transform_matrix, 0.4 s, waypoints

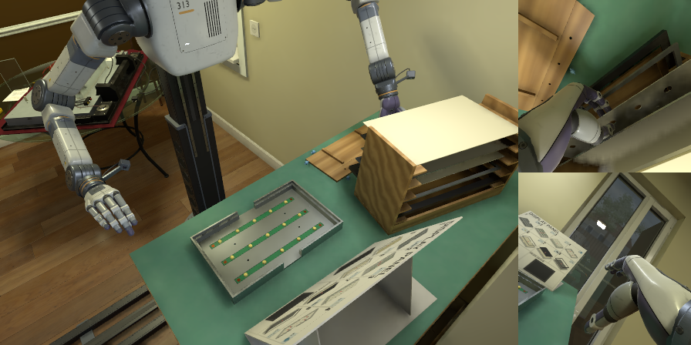R 418 -420 172, 82 7 -57, 57 5 82, 96, tips 15 -12 123, 21 106 124, 4 106 125, -13 107 122, -28 104 102. L 617 405 142, 93 -29 -21, 20 -6 98, 17, tips 15 -31 124, 24 -63 125, 6 -62 125, -10 -40 66, -21 -39 59. Base. Camera 993 -451 763, -60 43 -68, 62 79 -5
right matrix: -0.086 0.569 0.818 0.418 0.996 0.050 0.069 -0.420 -0.001 0.821 -0.572 0.172; gripper: 0.096; thumb: 0.015 -0.012 0.123; index: 0.021 0.106 0.124; middle: 0.004 0.106 0.125; ring: -0.013 0.107 0.122; little: -0.028 0.104 0.102
left matrix: 0.301 0.198 0.933 0.617 0.954 -0.062 -0.294 0.405 0.000 0.978 -0.207 0.142; gripper: 0.017; thumb: 0.015 -0.031 0.124; index: 0.024 -0.063 0.125; middle: 0.006 -0.062 0.125; ring: -0.010 -0.040 0.066; little: -0.021 -0.039 0.059
base: 0.000 0.000 0.000

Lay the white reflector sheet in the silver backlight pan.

right matrix: -0.086 0.569 0.818 0.418 0.996 0.050 0.070 -0.420 -0.001 0.820 -0.572 0.172
left matrix: 0.289 0.200 0.936 0.617 0.957 -0.061 -0.283 0.405 0.000 0.978 -0.209 0.142; gripper: 0.004; thumb: 0.015 -0.038 0.124; index: 0.024 -0.056 0.125; middle: 0.006 -0.055 0.125; little: -0.021 -0.040 0.059
base: 0.000 -0.001 0.000
